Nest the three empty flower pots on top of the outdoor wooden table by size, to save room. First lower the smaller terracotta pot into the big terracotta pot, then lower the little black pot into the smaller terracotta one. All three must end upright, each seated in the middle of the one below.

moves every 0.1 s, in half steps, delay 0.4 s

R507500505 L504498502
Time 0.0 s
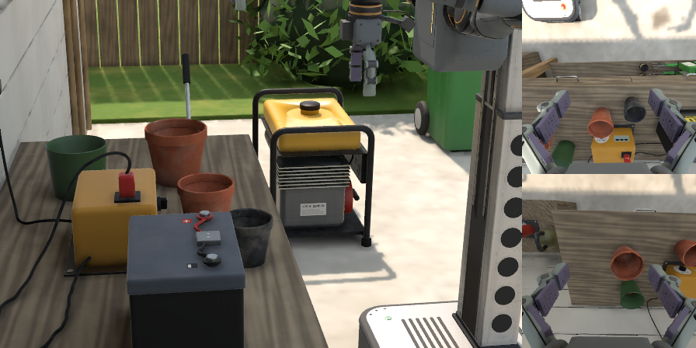C520 R487582779500600500513500401106e553552819 L551606677500600500513500401106e632564675

hold
L500498497500496503500
L495500491501488507500
L487500482502480511500
L480504475505472514500
L472506466506464516500
L466510461509456519500e485564492
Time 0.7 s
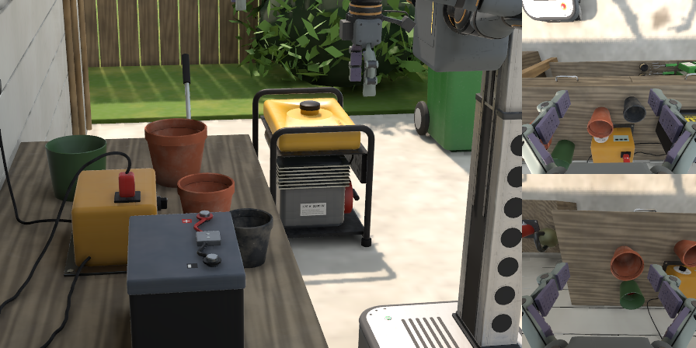C520 R487582779500600500513500401106e553552819 L551606676499600500514500401106e632563675

L457514458511448522500e475582493
L449520457516440524500e463606495
L442530458520434522500e452604503
Re499506499 L433538466526430520500e440606511
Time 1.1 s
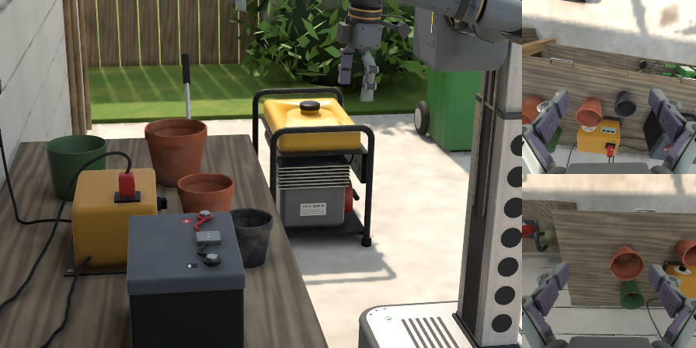C520 R487582779500600500513500401106e553553819 L546607671490600503531506405106e631571673

R505500506 L422546478530426516500
L411554493535424512500
L401558513536426508500
L390560533540428502500
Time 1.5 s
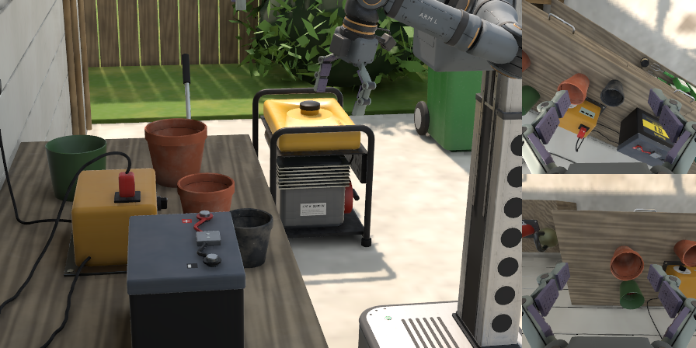C520 R487582779500600500513500401106e553552819 L537611663476597508561521424106e626585673

L383558558541432498500
L374554585542434493500
L373546610539440487500
L374534633538446482500
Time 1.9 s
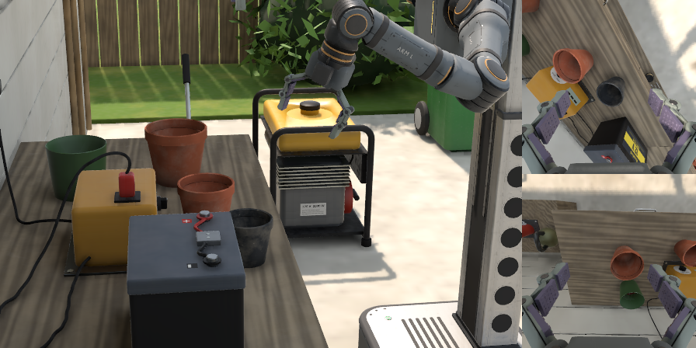C520 R487582779500600500513500401106e553553819 L521621662465592515585538465106e611603678

L380520651532454479500
L390506665528458478500
L402494673523464477500
L417484675517470477500
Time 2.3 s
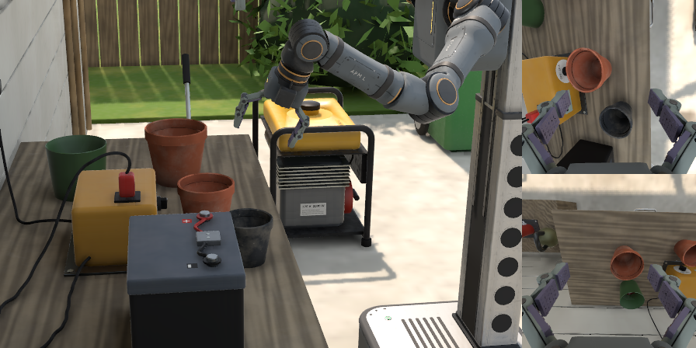C520 R487582779500600500513500401106e553553819 L499630676463590525593535510106e590614691

L432476670510474478500
L446470663507478481500
L460466648504482483500
L471468630501486486500
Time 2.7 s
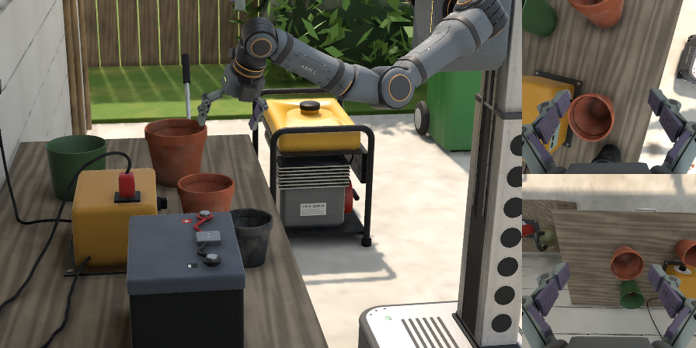C520 R486582779500600500513500401106e553553819 L480633705470590532591517538106e570614710

L481470608498490489500
L489476584498492491500
L496480562498494494500
L499488538
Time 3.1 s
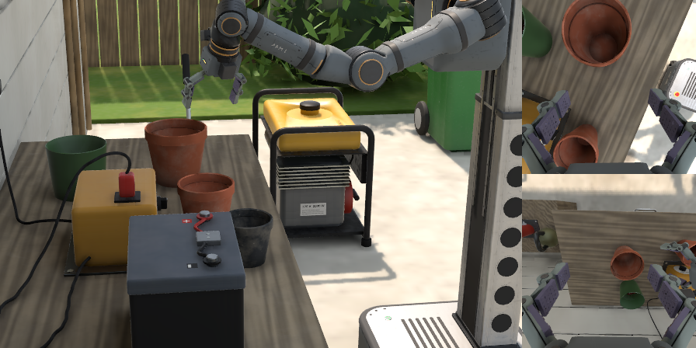C520 R487582779500600500513500401106e553553819 L471628732477592533586504550106e559608728

hold
hold
hold
hold
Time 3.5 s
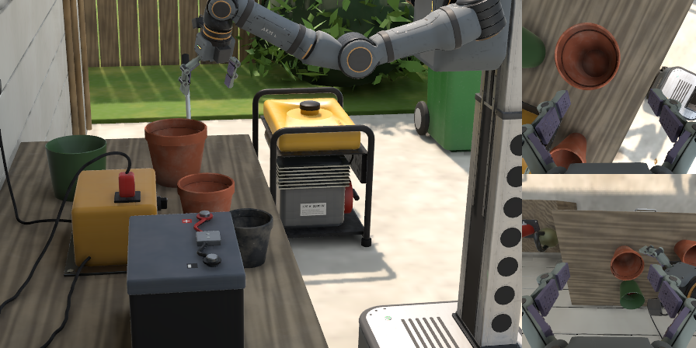C520 R487582779500600500513500401106e553553819 L469624747481593530584500554106e555602738

hold
L505496503
L507494505
hold
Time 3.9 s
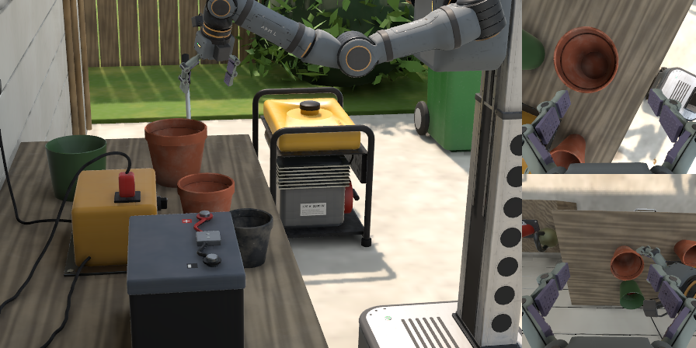C520 R487582779500600500513500401106e553553819 L468624748481593530584500554106e555602740

hold
L504498502
hold
hold
R485494519494504505500 L499512511500500500460
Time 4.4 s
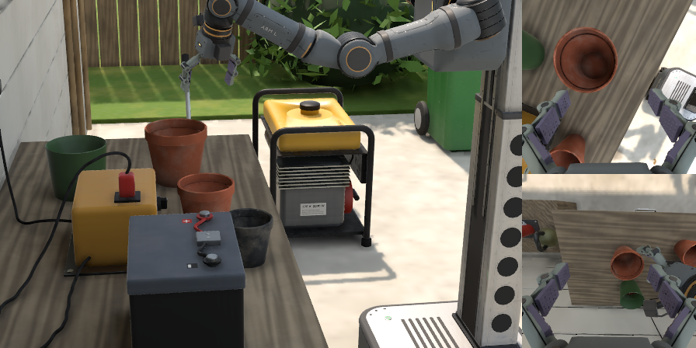C520 R487582779500600500513500401106e553553819 L469624748480593530584500554106e555602740

R461486534487508509500e479520524 L497528524500498500460
R438480557481514514500e465540539 L492548539500498500460
R428480572479516519500e459554544 L488558550
R425482585479518521500e459560550 L487564554
R429484589480518523500 L490564552
R441486587483518520500 L493556544499500501460
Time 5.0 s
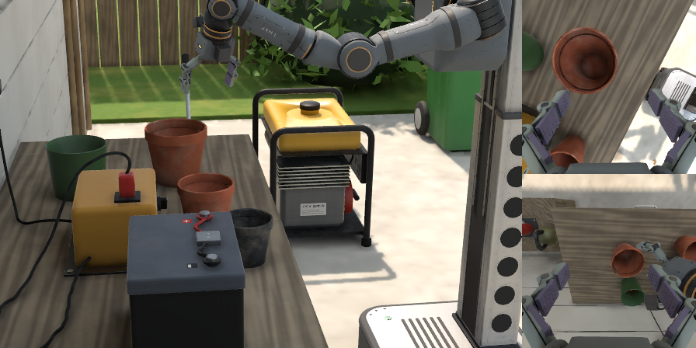C520 R484581781498600498511498401106e551554820 L469626749481593530584500555106e555603740

R454488575488516519500 L495542534500500503460
R474492549 L499524520501498501461
R492496524498506507500
R501498504 L503500500500500500500
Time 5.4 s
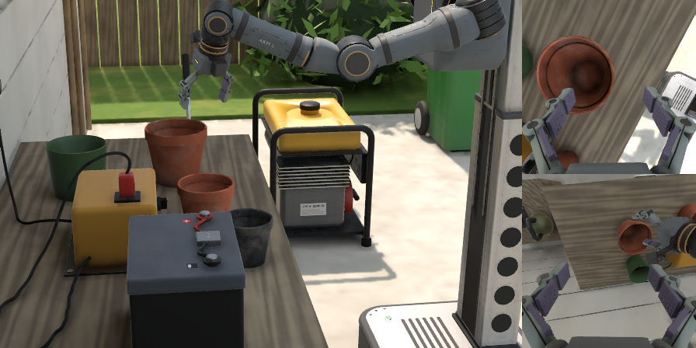C520 R470578795485598486502486401106e544564828 L466637758481594530583499555089e556606745

hold
L503496500
hold
hold
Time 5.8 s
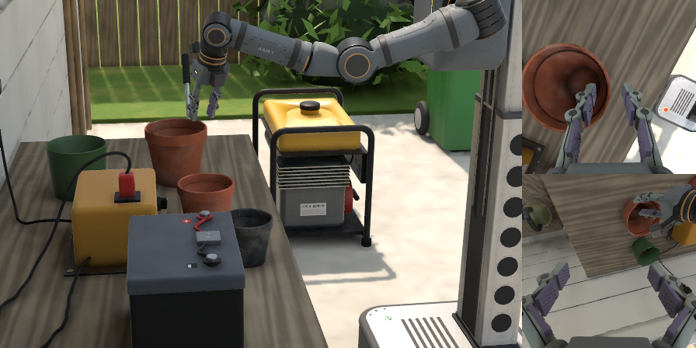C520 R464576805476595481496480402106e541570834 L465643763480593530583500556036e556607748

hold
hold
hold
hold
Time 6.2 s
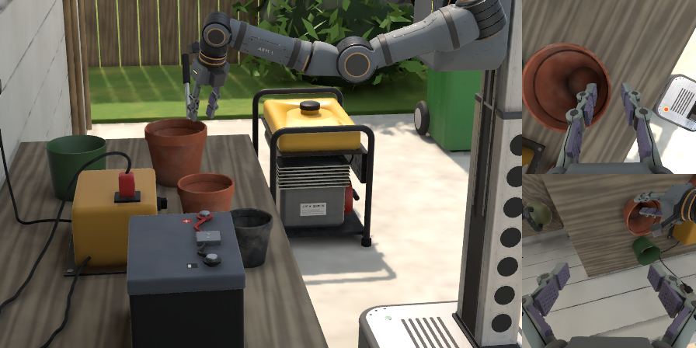C520 R464576805476595482495480402106e541570834 L465643762480593530583500555036e556607748

R507498502
R508498501 L504498499
R508498501
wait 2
L506514500
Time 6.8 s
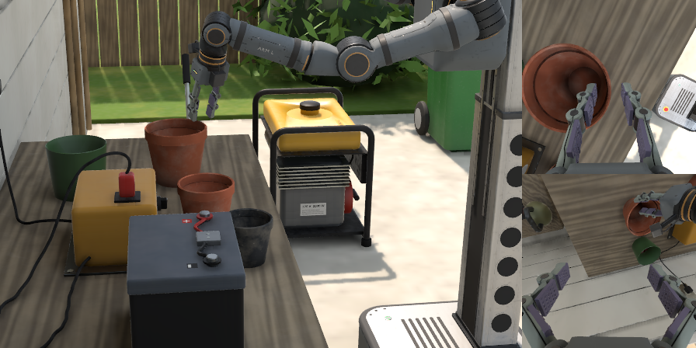C520 R464576805476595482495480402106e541570834 L465643762480593530583500555036e556607748

L506530500501500501500
R504498502 L506542500
L503540500
L504526502
hold
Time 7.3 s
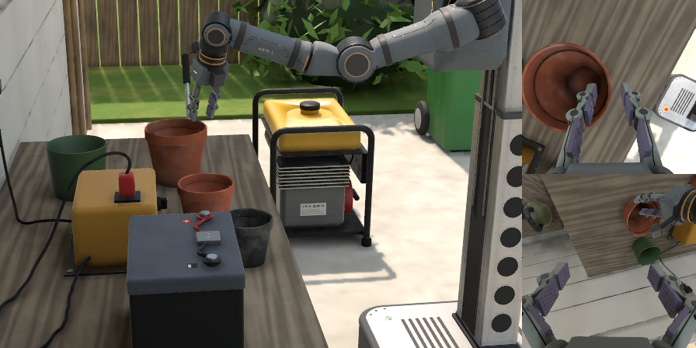C520 R464576805476595482495480402106e541571834 L465643762480593530583500555036e556607748

hold
hold
hold
L503498500500500500470
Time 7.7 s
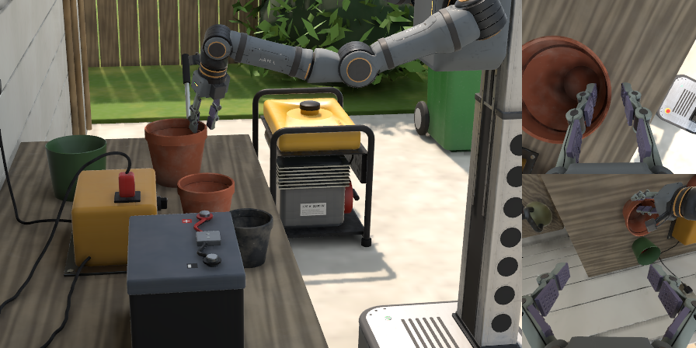C520 R464576805476595482495480402106e541570834 L465651762480593530583500555036e557610748

hold
hold
hold
hold
L506498500
